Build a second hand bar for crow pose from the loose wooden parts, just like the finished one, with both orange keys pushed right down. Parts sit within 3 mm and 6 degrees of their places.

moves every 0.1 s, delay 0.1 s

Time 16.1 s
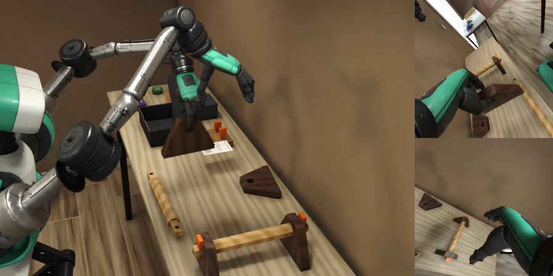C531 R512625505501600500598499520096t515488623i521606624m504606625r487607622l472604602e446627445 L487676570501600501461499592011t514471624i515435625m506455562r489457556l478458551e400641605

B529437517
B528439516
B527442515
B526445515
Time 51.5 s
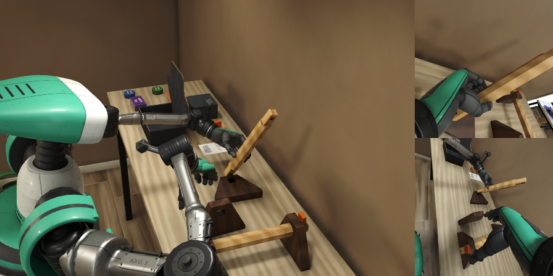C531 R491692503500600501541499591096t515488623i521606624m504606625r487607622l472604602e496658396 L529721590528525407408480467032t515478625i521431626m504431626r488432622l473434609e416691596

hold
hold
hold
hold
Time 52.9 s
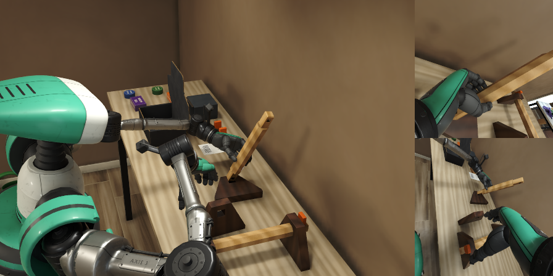C531 R491692503500600501541499591096t515488623i521606624m504606625r487607622l472604602e497658396 L530726591529523407407483467032t515478625i521431625m504431626r488431622l473434609e417695594

L505500496500501498500e506505494
L501501496501501496500
L496501496502502493500t502469490r499502500l499501500
L492500498502504490500e497513496
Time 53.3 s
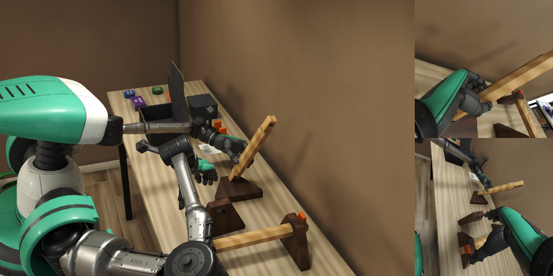C531 R491692503500600501541498591096t515488623i521606624m504606625r487607622l472604602e497658396 L531726589529523407406487468032t515478625i521431625m504431626r488432622l474435608e419697592

L490501498502505489500e496515494
L488501497502504490500r500503500e493515496
L485500494500502493500e484514500
L481500492498501495500e476514503
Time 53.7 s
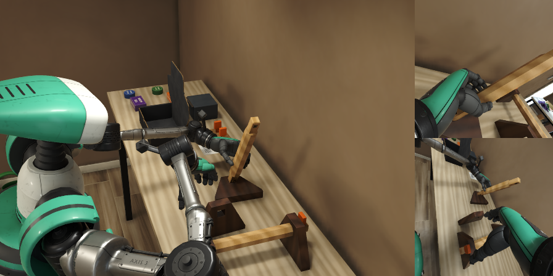C531 R491692503500600501541499591096t515488623i521606624m504606625r487607622l472604602e497658396 L526727588526523406404502473032t515478625i521431625m504431626r487432623l473434609e417703591

L478500491497500497500r501504499e471514503
L477500490496499499500e470514502
L477500491494499499500e470513500
L477500492493499499500e472514498
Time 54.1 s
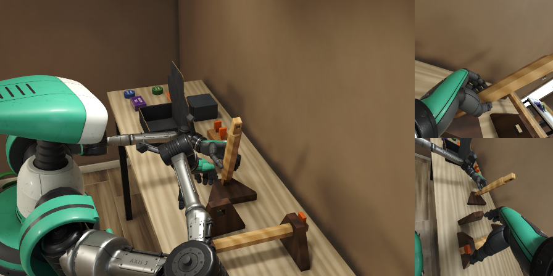C531 R491692503500600501541498591096t515488623i521606624m504606625r487607622l472604602e496658396 L517727584528518406404505472032t514478624i521431625m504431626r488431623l473433609e405709592

L477500492493499499500e473513496
L477500492494499498500e474512495
L480500493494499498500e478512493
L485501494495499499500e484512493
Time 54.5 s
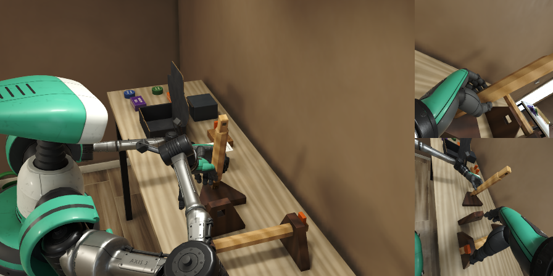C531 R491692503500600501541498591096t515488623i521606624m504606625r487607622l472604602e496658396 L508726581531509405405505470032t514478624i521431625m504431626r488431623l473433609e393714591

L492501497e492507495
L497501499
hold
hold
Lt503469490l498503500
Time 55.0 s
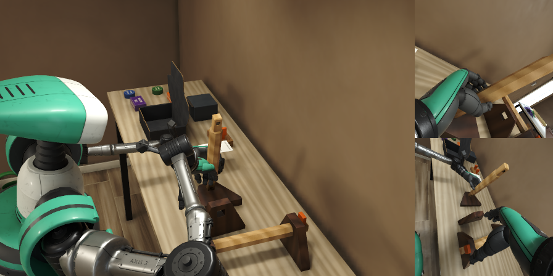C531 R491692503500600501541499591096t515488623i521606624m504606625r487607622l472604602e496658396 L505726580531506405405505469032t515478624i521431625m504431626r488431623l474433609e388717589

hold
L500501500498500500500
L500501502496500500500
L499502506493500501500e504507495
L498503509490500500500e507512491
L497506510489501500500e509514488
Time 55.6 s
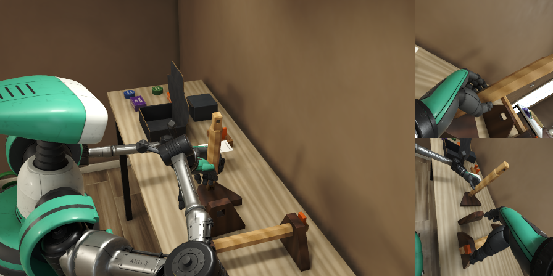C531 R491692503500600501541498591096t515488623i521606624m504606625r487607622l472604602e497658396 L504726582531500405405503469032t515478625i521431625m504431626r488431623l473433609e390720587

L496509510490501500500e509512489
L496512508492501500500e508510490
L497513505495500500500e507508492
L499508502497500500500e505506494
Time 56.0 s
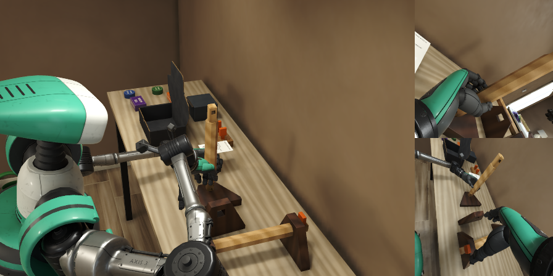C531 R491692503500600501541498591096t515488623i521606624m504606625r487607622l472604602e497658396 L503729585530488405405501470032t515478625i521432625m504431626r488431623l472433609e393724583

L500504500e503503497
Le502501499
hold
hold
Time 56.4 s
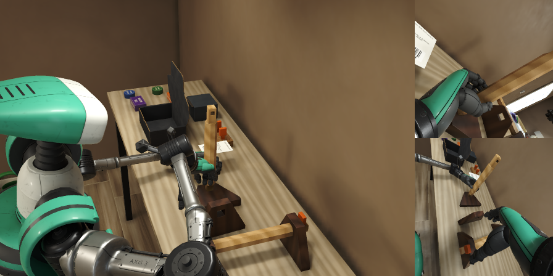C531 R491692503501600502541498591096t515488623i521606624m504606625r487607622l472604602e497658396 L503731586530486406405501470032t515478625i521432625m504431626r488431623l472434609e395725581

hold
L500499497504500500500
L500496494508499501500
L501492492510498503500
L502488492512498504500
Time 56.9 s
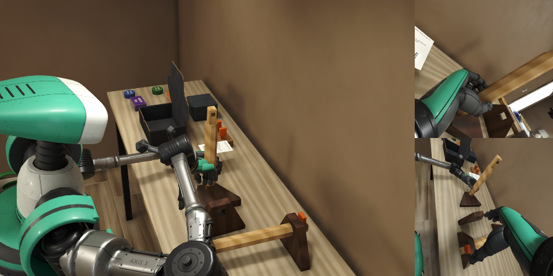C531 R491692503500600501541499591096t515488623i521606624m504606625r487607622l472604602e497658396 L503731585531492405405502469032t515478625i521431625m504431626r488431623l472434609e393725582

L503487492514498504500t504469490m501508497r500505499l501500500
L503488491514497505500
L503489491513496505500
L504490491513496505500
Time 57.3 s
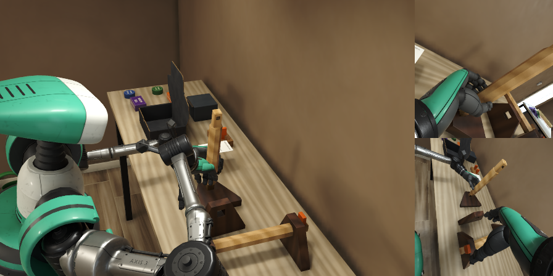C531 R491692503500600501541499591096t515488623i521606624m504606625r487607622l472604602e496658396 L504728581534513407406502466032t515478625i521431625m504431626r487432623l472435609e387720587

L505491491513496505500
L506492491513496505500
L507494491513495506500
L508495491513495506500
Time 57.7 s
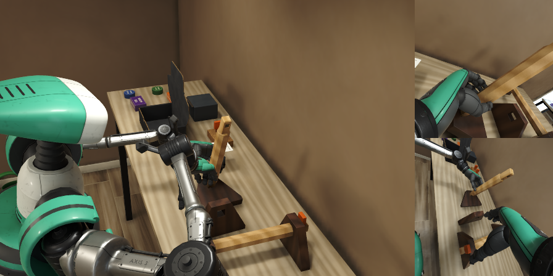C531 R491692503500600501541499591096t515488623i521606624m504606625r487607622l472604602e497658396 L507725577538535414408502460032t515478625i521431625m505431626r487432623l473435609e383709594

L508496491513495506500
L508497492513494507500r500506498
L509499492513494507500
L510500493512494507500
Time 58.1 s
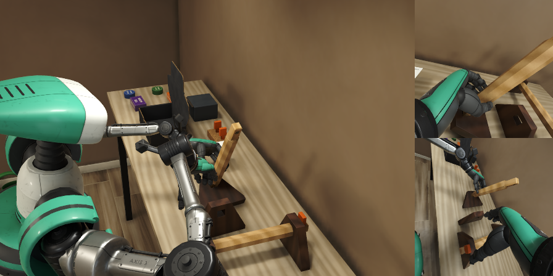C531 R491692503501600501541498591096t515488623i521606624m504606625r487607622l472604602e497658396 L511724574540554426411502454032t516479625i521432625m505431626r487432623l473435609e385701598

L511501493511494507500
L513503494512494508500
L514505495512493508500t500468490r501503500
L514507496511493508500
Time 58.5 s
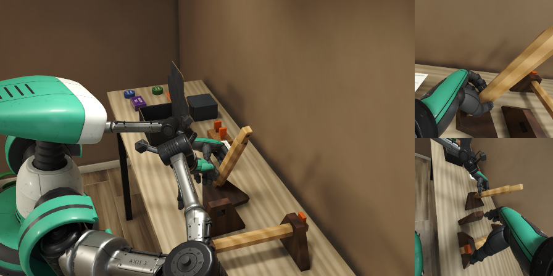C531 R490692503501600501541498591096t515488623i521606624m504606625r487607622l472604602e497658396 L515723571539570440416502447032t517479625i522432625m505432625r487435622l473435609e392700598

L515510496511493509500e525504496
L516512497511492510500
L517514499510492510500t499468490r500501500
L518516500510492510500
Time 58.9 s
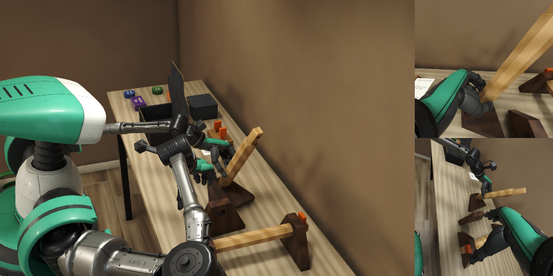C531 R490692502501600502541498591096t515488623i521606624m504606625r487607622l472604602e497658396 L520724570537581455421502439032t517479625i522432625m505432625r488435622l473435609e400701597

L519518501510492510500
L519518501509492510500
L519519502509492510500
L519514502508493510500i499511496r501507498
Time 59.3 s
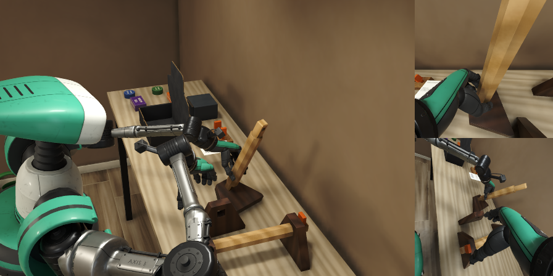C531 R490692502501600501541498591096t515488623i521606624m504606625r487607622l472604602e497658396 L527728572530591471428502431027t516476624i521437624m505431625r487433623l473435609e414702593

L515510504509493511500t499474491i499508497m500512496r501511497l500501500
L513515505509493511500i499506498
L511514505508494512500t498474491
L508511504508495514500t501472489i500505499m499509497r501508497
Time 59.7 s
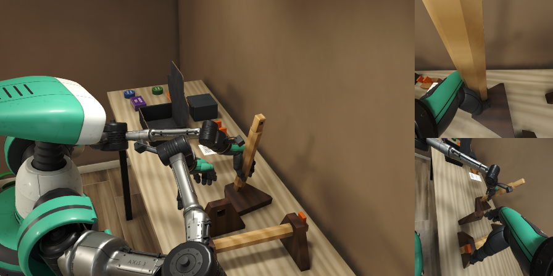C531 R490692502501600502541498591096t515488623i521606624m504606625r487607622l472604602e496658396 L534729573523596485435503424017t518471624i521445621m505433625r487432623l473436609e426701587

L505505503508497515500
L501498503507498515500
L499493503506498513500t499473490i499506498m500511497r501506498
L498490501505499510500
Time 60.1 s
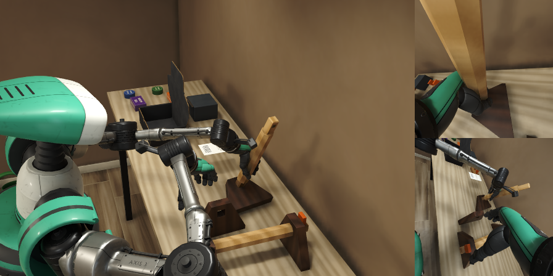C531 R491692502500600501541499591096t515488623i521606624m504606625r487607622l472604602e497658396 L536727574510599495438503422017t519470623i521444623m504432625r487432622l473436609e435696582

L498491499
hold
L500498498500500502500t498476491i499507497m500511496
L500499499500500502500
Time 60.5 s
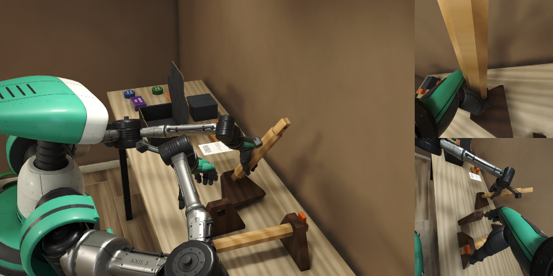C531 R491692503500600501541499591096t515488623i521606624m504606625r487607622l472604602e497658396 L535725575504600499438502421015t520469623i521444623m504433626r487431622l473436609e437694581

hold
hold
L496499503497500498500
L492501507494501495500t497477491
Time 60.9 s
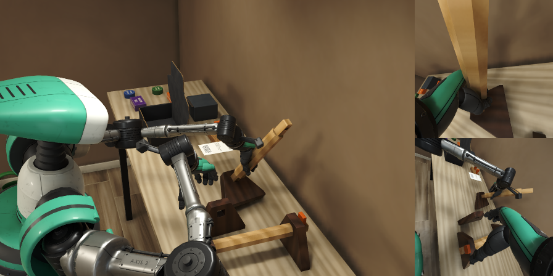C531 R491692503500600501541499591096t515488623i521606624m504606625r487607622l472604602e497658396 L536725574503600499438501422015t520469623i520444622m504433626r487431622l473436609e438694581

L488502511493502492500e474507519
L486503512492502490500e469508520
L487504513491501490500e468509518
L487505512491502491500
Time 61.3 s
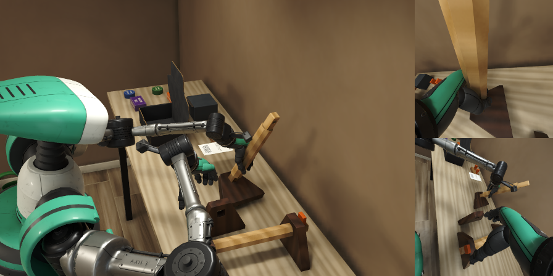C531 R491692503500600501541498591096t515488623i521606624m504606625r487607622l472604602e497658396 L531726579516598487436500423015t519468623i520445622m504433626r487431622l473436609e424698589

L488505511491502491500
L489505511491502491500
L490506510492501492500t496477491m501511495r501506498
L490507510493501493500
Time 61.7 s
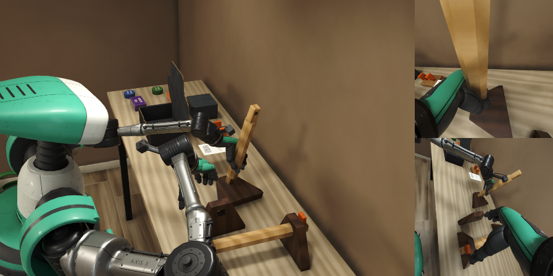C531 R491692503500600502541498591096t515488623i521606624m504606625r487607622l472604602e497658396 L527729582528593475434500425014t519468623i520445622m504433626r487431622l473436609e414701593

L490507509493502492500
L490507508493502493500
L490505502495502496500
L490502495498503499500
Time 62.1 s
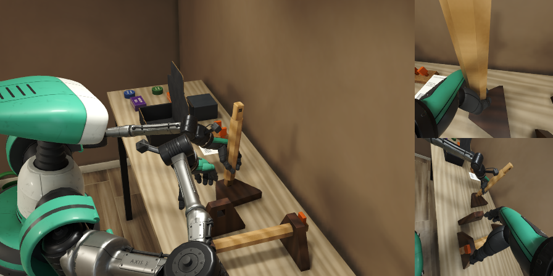C531 R491692503500600501541499591096t515488623i521606624m504606625r487607622l472604602e497658396 L523732586538585464432499427014t517468623i520446622m504433625r487430622l473436609e402703596

L489501491500503500500
L488500490500503501500
L489500491500504501500i500505498r501506499
L491500493500503501500
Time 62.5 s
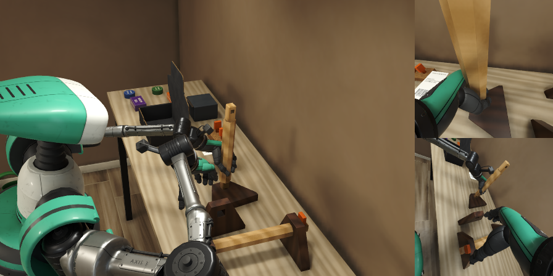C531 R491692503500600501541499591096t515488623i521606624m504606625r487607622l472604602e497658396 L519733583538584462429500429014t518468623i520446622m504433625r487430622l473436609e398702597

L495501495500502501500
hold
L499500499
hold
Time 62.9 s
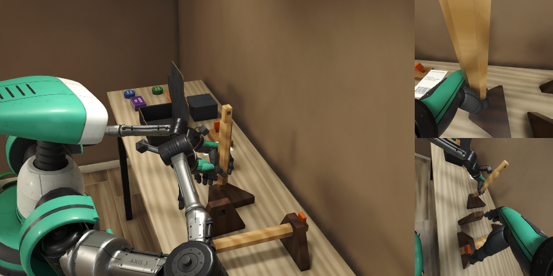C531 R491692503500600501541499591096t515488623i521606624m504606625r487607622l472604602e497658396 L517733581537584460427500431013t518468623i520446622m504433625r487430622l473436609e396702597

hold
L499501499t498483494i500504498m500509496r501505499
Lt499494498i500501499m500503499r500502500
Lt500501500i500499500m500499500r500499500l500499500
Lt500501500i500499500m500499500r500499500l500498500
Lt499502500i500498500m500499500r500498500l500497500
Lt499502500i500498500m500498500r500498500l500497500
Lt499507500i500492501m500495499r500495500l500493500
Lt498515501i500481503m500489500r501490499l500487500
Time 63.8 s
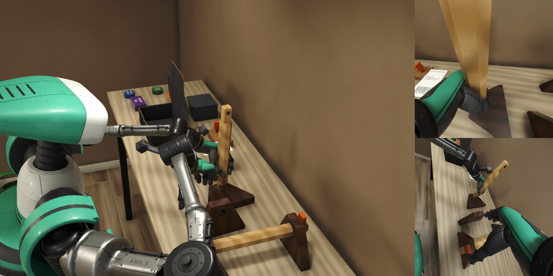C531 R491692503500600501541499591096t515488623i521606624m504606625r487607622l472604602e497658396 L516733581537584460427499431019t518471623i521443622m504430626r487427622l473433609e396702597

Lt498518501i500474503m500485500r501488500l500484500
Lt498518501i500477502m500484500r501486500l500484500
Lm500491500r500491500
Li500494500r500496499
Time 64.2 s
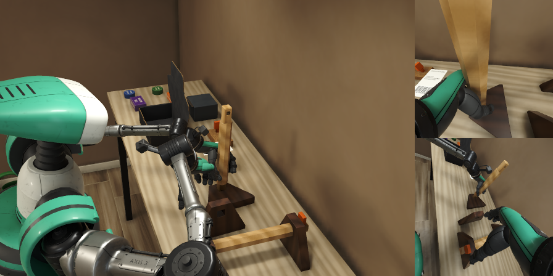C531 R491692503500600501541499591096t515488623i521606624m504606625r487607622l472604602e497658396 L516733581536584460427499431057t516488624i521418625m504415625r487414622l473416609e396702597

Lr500501500
Lt500501500
L500500500500500499500r500501500
L496500503497501497500
